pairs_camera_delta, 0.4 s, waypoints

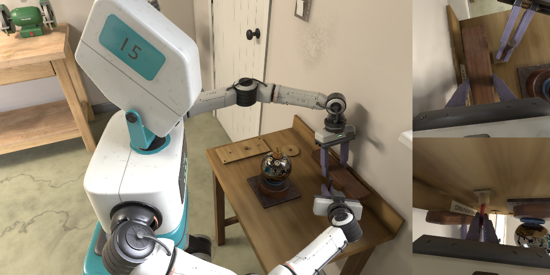R 418 177 1020, 19 -23 95, -98 -9 18, 11. L 467 120 1076, 16 89 42, -95 25 -18, 64. Base. Camera 872, -5 -78 -63

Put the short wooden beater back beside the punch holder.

R: position x=+0 y=+0 z=+0 rotation rx=+0.1 ry=+0.0 rz=+0.0 grip=+29 | L: position x=+0 y=+2 z=+2 rotation rx=-0.3 ry=+0.0 rz=-0.1 grip=-10 | base forward=+0 left=+0 turn_left=+0.0
